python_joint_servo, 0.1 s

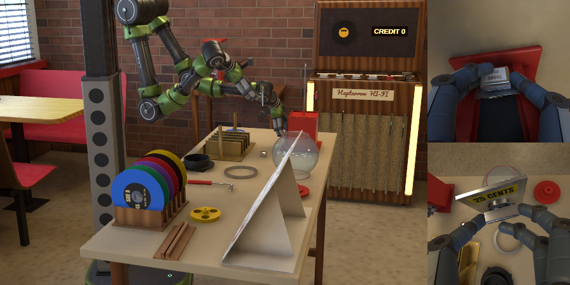R joints 28 4 132 60 -105 89, 521 -301 312, 63 3 -78, -10 -99 -12, 27, tips 0 -25 145, 12 33 146, -12 6 140. L joints -20 24 65 -45 -71 -84, 682 87 57, 31 -7 -95, 46 88 8, 29, tips 0 23 144, 12 -15 144, -12 -31 148. Torso joints 688. Base. Camera 420 -2177 690, -3 96 -28, 100 2 -2
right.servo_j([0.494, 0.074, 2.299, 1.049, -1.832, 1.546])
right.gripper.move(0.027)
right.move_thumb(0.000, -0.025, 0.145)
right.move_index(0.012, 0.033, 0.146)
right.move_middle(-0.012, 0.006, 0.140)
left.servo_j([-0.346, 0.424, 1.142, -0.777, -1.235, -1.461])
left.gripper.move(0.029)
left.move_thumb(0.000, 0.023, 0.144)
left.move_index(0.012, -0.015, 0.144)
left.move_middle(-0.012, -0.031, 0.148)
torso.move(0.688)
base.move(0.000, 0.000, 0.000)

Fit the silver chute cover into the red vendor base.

right.gripper.move(0.012)
right.move_thumb(0.000, -0.003, 0.137)
right.move_index(0.012, 0.001, 0.135)
left.servo_j([-0.346, 0.425, 1.137, -0.776, -1.231, -1.462])
left.gripper.move(0.031)
left.move_thumb(0.000, 0.025, 0.144)
left.move_index(0.012, -0.017, 0.144)
left.move_middle(-0.012, -0.033, 0.148)
